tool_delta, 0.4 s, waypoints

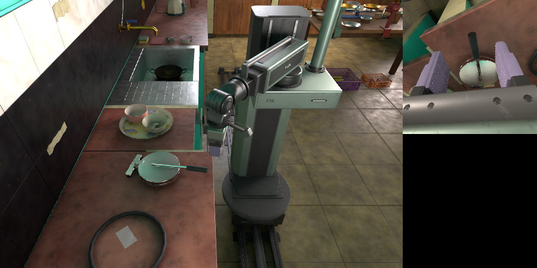R 55 636 687, 0 100 0, -24 0 -97, 65. Base. Camera 840, 0 65 76, 100 0 0

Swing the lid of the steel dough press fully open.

R500500602
